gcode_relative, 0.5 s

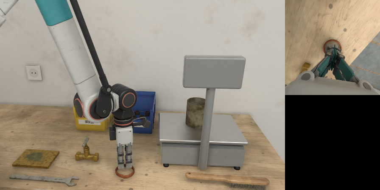R 403 360 41, 0 0 -100, 27 -96 0, 0. Camera 537 -330 573, -10 93 -36, 99 10 0

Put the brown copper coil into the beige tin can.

G91 G1 X-0.5 Y-0.3 Z-19.0
